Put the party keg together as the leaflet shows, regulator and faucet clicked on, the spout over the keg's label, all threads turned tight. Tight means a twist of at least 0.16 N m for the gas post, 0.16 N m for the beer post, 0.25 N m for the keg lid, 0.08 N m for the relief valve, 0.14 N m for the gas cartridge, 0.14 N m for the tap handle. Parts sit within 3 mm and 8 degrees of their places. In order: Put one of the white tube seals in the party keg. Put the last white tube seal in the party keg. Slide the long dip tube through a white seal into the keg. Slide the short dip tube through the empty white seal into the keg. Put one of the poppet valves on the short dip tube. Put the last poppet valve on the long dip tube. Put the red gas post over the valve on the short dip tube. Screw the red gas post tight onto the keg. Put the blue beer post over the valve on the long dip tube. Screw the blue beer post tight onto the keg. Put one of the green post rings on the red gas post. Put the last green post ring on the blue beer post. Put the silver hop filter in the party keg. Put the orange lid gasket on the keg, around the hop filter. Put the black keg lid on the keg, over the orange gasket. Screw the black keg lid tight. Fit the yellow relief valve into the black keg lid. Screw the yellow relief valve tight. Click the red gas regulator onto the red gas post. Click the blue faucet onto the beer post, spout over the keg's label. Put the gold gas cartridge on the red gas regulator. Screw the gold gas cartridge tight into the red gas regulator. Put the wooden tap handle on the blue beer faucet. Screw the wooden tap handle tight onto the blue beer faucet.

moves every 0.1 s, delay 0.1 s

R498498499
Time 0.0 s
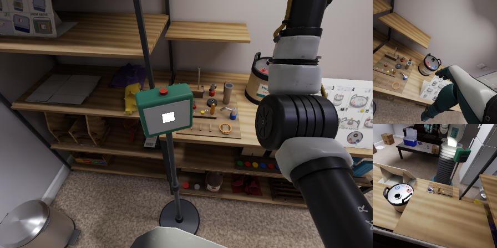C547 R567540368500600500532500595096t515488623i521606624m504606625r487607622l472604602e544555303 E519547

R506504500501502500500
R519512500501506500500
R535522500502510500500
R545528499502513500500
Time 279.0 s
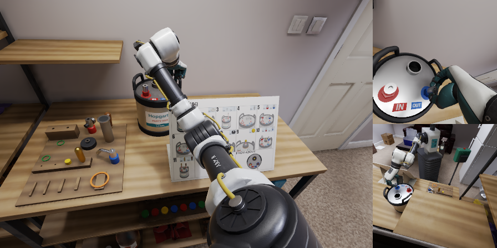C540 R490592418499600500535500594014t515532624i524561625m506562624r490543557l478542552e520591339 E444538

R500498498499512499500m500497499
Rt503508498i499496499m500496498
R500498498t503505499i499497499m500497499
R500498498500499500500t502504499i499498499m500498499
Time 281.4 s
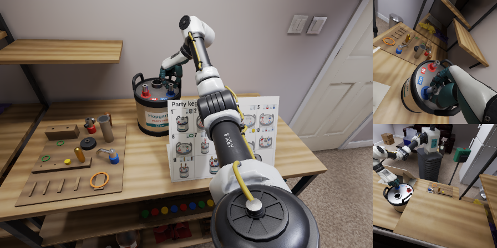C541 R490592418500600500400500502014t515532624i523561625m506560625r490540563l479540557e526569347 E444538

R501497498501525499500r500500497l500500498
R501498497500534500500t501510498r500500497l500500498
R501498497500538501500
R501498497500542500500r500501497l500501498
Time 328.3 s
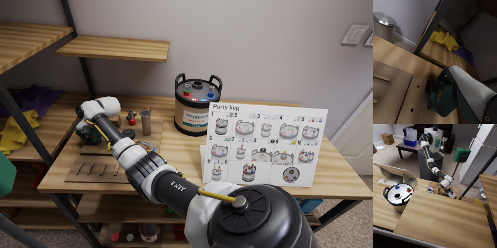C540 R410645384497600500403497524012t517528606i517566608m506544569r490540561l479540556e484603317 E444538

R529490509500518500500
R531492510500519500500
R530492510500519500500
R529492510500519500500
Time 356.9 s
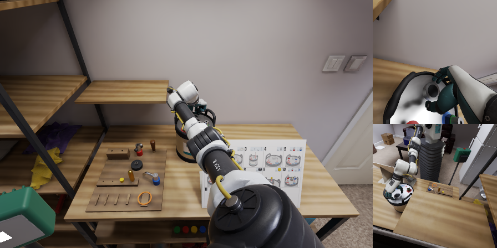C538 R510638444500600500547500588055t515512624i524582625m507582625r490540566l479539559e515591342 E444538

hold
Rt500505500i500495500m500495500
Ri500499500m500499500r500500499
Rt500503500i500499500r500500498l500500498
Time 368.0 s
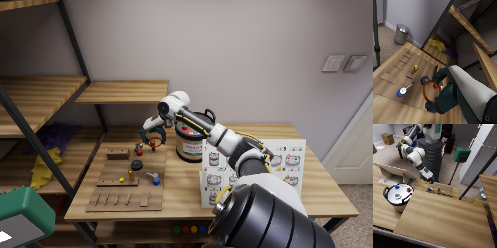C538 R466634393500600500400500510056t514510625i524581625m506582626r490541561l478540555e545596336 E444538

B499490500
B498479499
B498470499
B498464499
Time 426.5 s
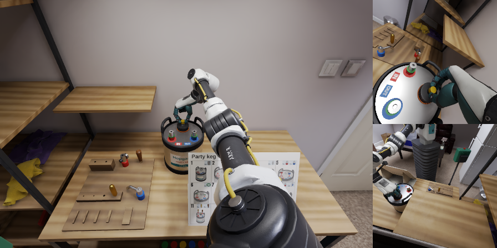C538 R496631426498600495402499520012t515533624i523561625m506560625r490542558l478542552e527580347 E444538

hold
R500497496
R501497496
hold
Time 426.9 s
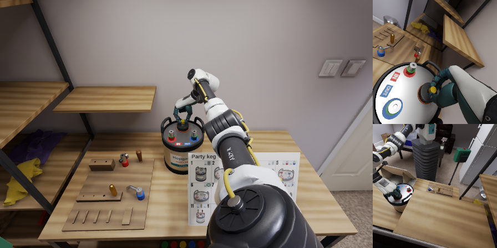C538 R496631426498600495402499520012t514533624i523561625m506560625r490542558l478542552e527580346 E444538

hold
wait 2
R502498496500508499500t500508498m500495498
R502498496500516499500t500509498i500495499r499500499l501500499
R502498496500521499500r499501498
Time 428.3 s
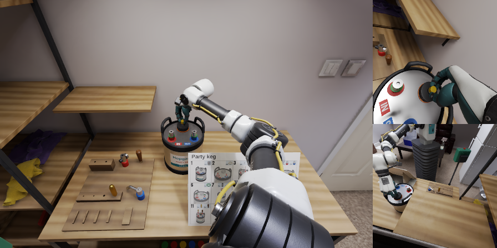C538 R496631425499600495445504583012t514535624i524561625m506561626r490543556l478542551e552585338 E444538

R500499496499548498500
R500499497499554497500t502507498i498493498m500492497
R500499497499560497500
R500499497498563496500
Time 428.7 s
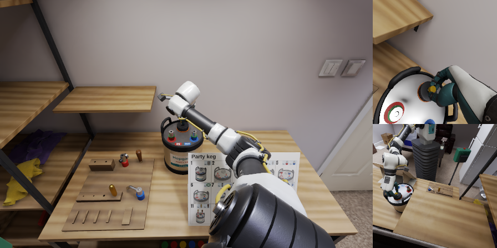C538 R496631425497600495507506600011t516534624i524562625m506560625r490543556l478542551e543596336 E444538

R499499497498561496500
R499498497498553496500t499509497m500495498
R499498496499543497500
R500498496499536497500
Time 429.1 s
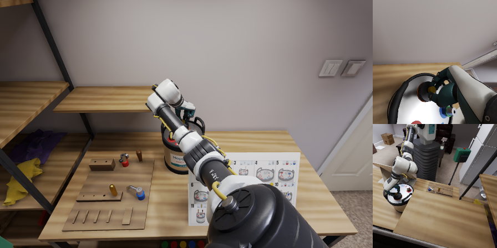C538 R496631425497600495572506569012t516533625i523561625m507559625r490543556l478542551e514600337 E444538

R500498496500523498500t500505499i499497499m500498499
R500498496500500499500t500501500i500499500m499500500
R500498496500479501500t500498500i500502500m500502500
R501498496500468502500t500496500i500503500m500503500
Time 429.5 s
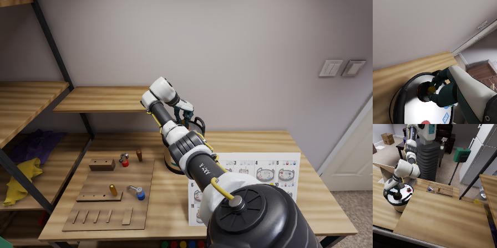C538 R496631425498600495584504554013t516533625i524561625m506560625r490543556l478542551e503593338 E444538

R501499497501458503500t500497500
R501499498501448503500
R501498499501439503500
R500497498501436503500
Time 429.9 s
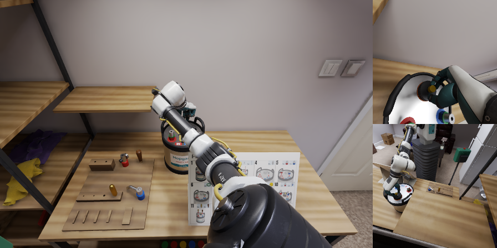C538 R496632425498600494540506591019t516529625i524565626m507563625r490543556l478542551e522602336 E444538

R499497498501440504500
R499497498501445504500
R499496498501450504500
R499496499501455504500i499497499
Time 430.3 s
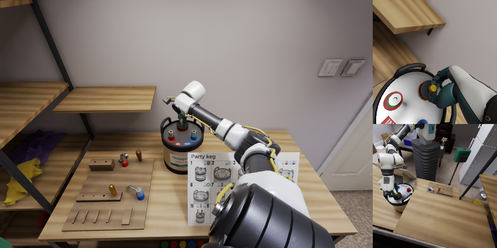C538 R496632425500600494465505594020t516529625i524566626m507563626r490543556l478542551e548592337 E444538

R499497499501459504500m500499499
R499497499501461503500
R500497499501467502500i500497499m500498499
R499497498500473502500
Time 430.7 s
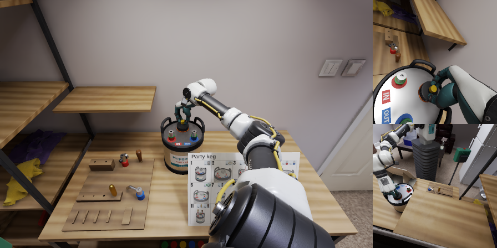C538 R496631425499600495422503562020t516529625i523565625m506564625r490543556l478542551e550585339 E444538

R500498498500477502500m500497499
R501498498500478501500i500499500
R501498498501479501500i500501501
R500498497501480501500t499506500i500502501m500499500r501497510l501497509
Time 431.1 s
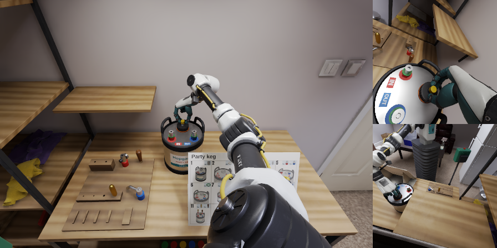C538 R496631425498600494406500535019t516529625i523563625m506563625r490543556l478542551e538585343 E444538

R501498497504487499500i500502500m500501500
R499497495505493498500t499506500
R501498495505499498500t500504499i500497500m500498500
R500497495t501507497i500494499m500496499r499501498l500501498
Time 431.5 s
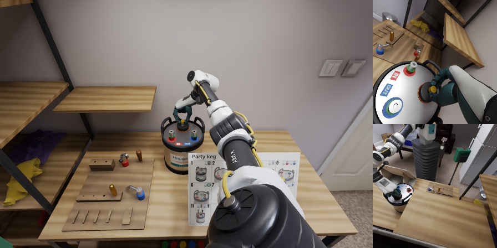C538 R496631425500600499402500520016t515533625i523565625m506564625r491540566l479538560e531583345 E444538

Rt501504498i500496499m500497499r500500497l501500497
Rt501504499i500497500m500496499
Rt501505499m500495499r500500497l500500497
R500497497500506499500t501507498r500500497l500500498
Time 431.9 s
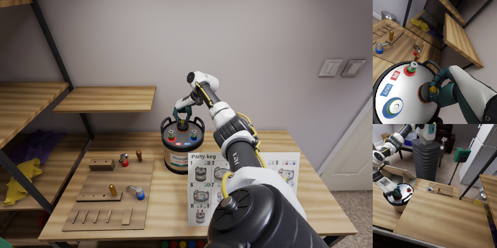C538 R496631425500600500402500521013t515534624i524562625m506563625r491540563l479539557e534584344 E444538

R501498497500516499500l500501498
R501498497500525500500t501508498i500498499r500501497l501501498
R501498497501529500500m500495498
R501498497500530500500t501508498i499497499m499494498l500501498
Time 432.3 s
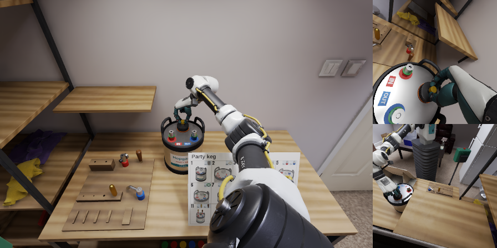C538 R496631425501600500409501542012t515535624i524561625m507563626r490541560l479540554e542585342 E444538

R500498497500533500500t501509497i499496499m499493497r499501498
R500498497500536500500l500501498
R500498497501538500500r500501498
R500498498501542500500l500501499
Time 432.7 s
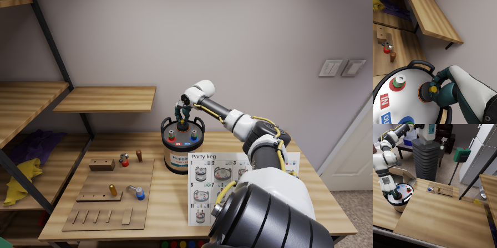C538 R496631425500600499440501580012t515535624i524561625m506563626r490542557l479541552e554585337 E444538

R500498498500546500500m500492497r500501499
R500498498500551500500
R501498499500557499500
R501498499500561499500
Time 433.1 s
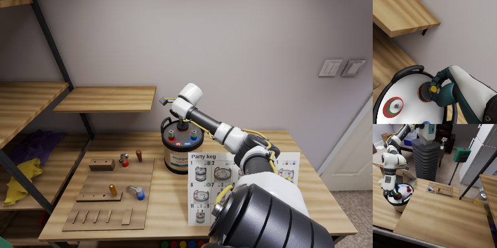C538 R495631425499600499491501600012t515535624i524562625m506562625r490543556l478542551e548594336 E444538

R501498499500564499500t500507498m500494498
R501498498500560499500t499506499i499497499m500496499
R501498497500552499500
R501498497500545499500t498507498r500500501
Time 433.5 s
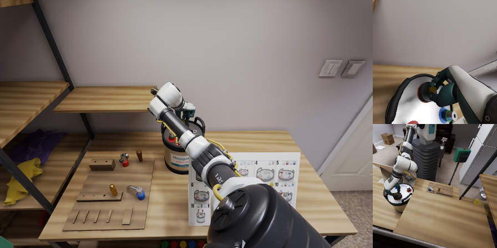C538 R496631425499600500565501576012t516534625i524561625m506561625r490543556l478542551e520603335 E444538

R501498497500533499500t499505498i499498499m500497498
R502498497500507499500t500501500i500499500m500499500r500500499
R502498497500481499500t500498500i500501500m500501500r500500499
R503498498500463500500t500496500i500503500m500503500
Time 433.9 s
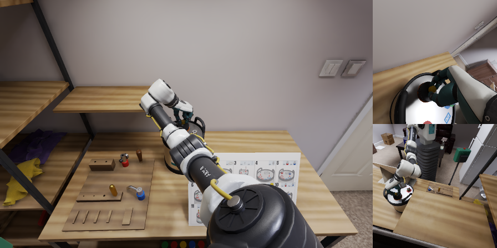C538 R496631425499600500585501553013t516534625i524562626m506561626r490543557l478542551e504596337 E444538

R502498498500452500500
R501498499500443500500m500502500
R499498499500437500500t500498500i500499500r500499502l500499501
R498497499500436501500t499499500r500499504l501497503
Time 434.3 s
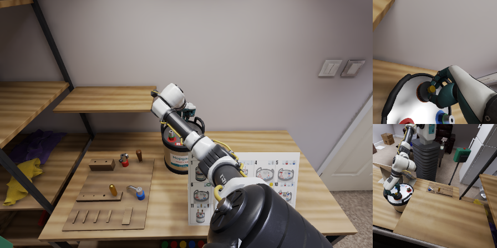C538 R496632425501600499537501593019t516530624i524565625m506564625r490542556l478542551e524603335 E444538

R498497498500440501500r500499503l500498505
R498497498500445501500r500499506l500499503
R498497498501450501500l500500502
R498496498501454501500r500499504l501500502
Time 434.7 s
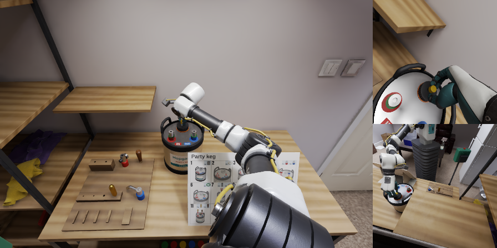C538 R495632425501600499464502593019t515530624i524564626m506564625r490541562l478539555e549592336 E444538

R499497498500458501500
R499497499500460501500t500505500i500494500m500495500r500500502l500500503
R499498499500465501500l500500503
R499498499500468501500t500505500i500499500m500499500l500500502
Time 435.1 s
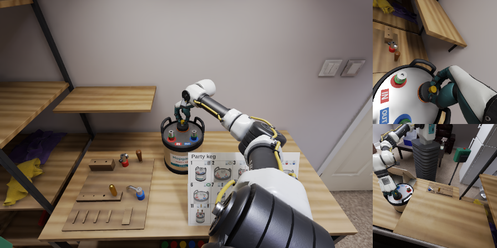C538 R496632425501600499421501561016t515532624i524562626m506562626r490540565l479539558e551585339 E444538

R500498498500470500500t500501499i499498499m500499499
R500498497501471500500t500506498i499496498m500497498r500500499l500500499
R500497497501485500500t500508497i499493498m500495498r500500497l501500497
R500497497500507500500t500506498i499495499m500496499
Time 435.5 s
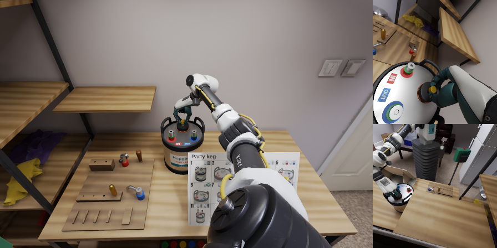C538 R496632426500600500404500527013t516533624i524561625m506561625r490540565l479539559e538585343 E444538

R501497497500523500500m500498499r500500497
R501497496501529500500t500507498i499497499r500500497l500500498
R501497497501531500500m500497499l500500498
R500498497500534500500t502507498r500500497l500500498
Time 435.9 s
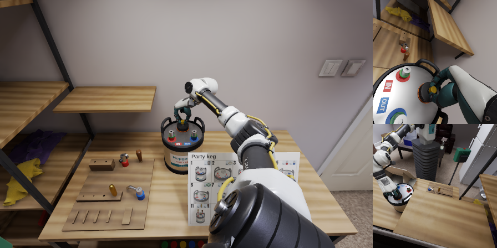C538 R496632425501600500414501552012t514534624i524560626m506562625r490540561l479539556e546585341 E444538

R499498498500537500500t502508498i499495498m500494498r500500497l501501498
R499498498500539500500l501501498
R499498498501543500500t503508498r500501498l500501498
R499498498501546500500i499495499
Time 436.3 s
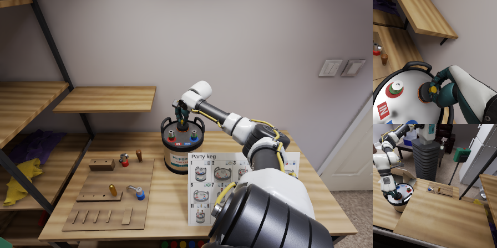C538 R495632425500600499448501585012t514534624i524560625m507561625r491540559l479540553e553586337 E444538

R500498498501552500500r499501498l500501499
R500498499500558500500
R500498499500562499500
R499498498499564499500r500501499l500501499
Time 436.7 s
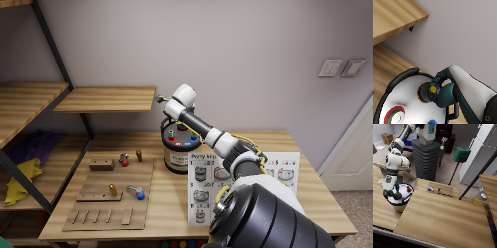C538 R495632425499600500515501599012t516534624i524560626m507560625r490541557l479541552e541599335 E444538

R499498498499558499500
R499498498500550499500
R500498498500542498500
R500498497500531498500t500506498i499497499m499497499r500501500
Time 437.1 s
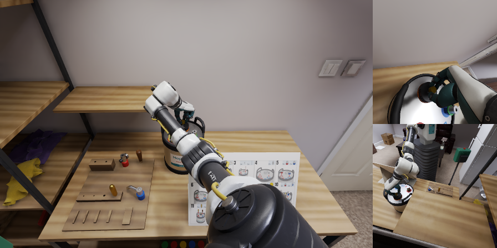C538 R496632426499600500577501564012t516533624i524560626m507560625r490542556l478542551e512601336 E444538

R500498497500505499500t500501500i500499500m500499500r500501500
R501498497500480500500t500498500i500502500m500501500r500499500
R502498497500464500500t500497500i500503500m501503500r500499500
R502498498500453500500
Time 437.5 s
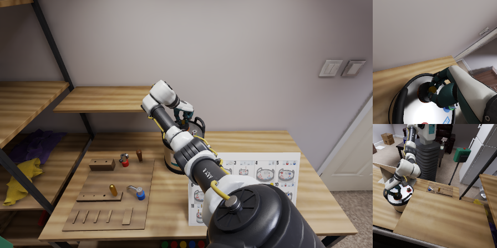C538 R496632425500600500578501563014t516532624i524562626m506561625r490542556l478542551e506598336 E444538

R501498499500444500500m500502500
R500497499500438500500i500501500r500500501l500499501
R499497498500437500500r500500503l500498504
R499497497500441501500r500499503l500499503
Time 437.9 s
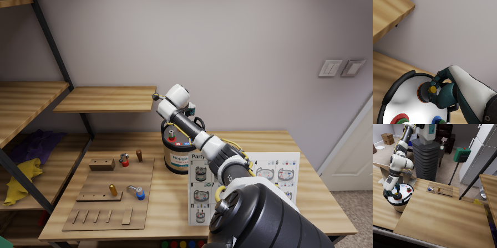C538 R496632425501600499516500599018t516531624i524564626m507564625r490542557l478541552e532602335 E444538

R500497498500446501500r500499507l501498505
R500496499500451502500l501499504
R499496500500456502500l501499504
R500497500500461501500t500499500r500500502
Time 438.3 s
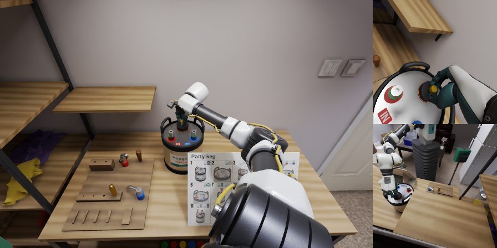C538 R495632425501600499448501586019t516531624i524565626m506564626r490540564l479539557e552588337 E444538

R500497500500463500500t499504501i500493500r500500502l500500502
R500498499500465500500
R500498498500468501500t500504500
R501498499500469500500i499497499m500498499
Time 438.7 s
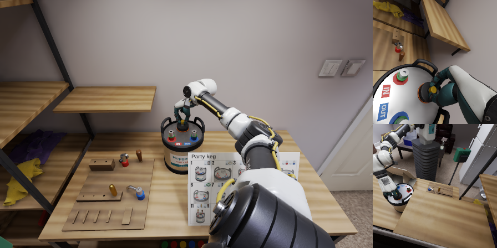C538 R496632425501600500415501553014t515533625i524560626m507564626r490540566l479539559e549585340 E444538

R501498499500471500500t501506498i499496498m500496499r500500499l500500499
R499498498500486500500t500508497i498493497m500495498r500500497l501500497
R500498497501507500500t500509497
R501498497501523499500r500500497
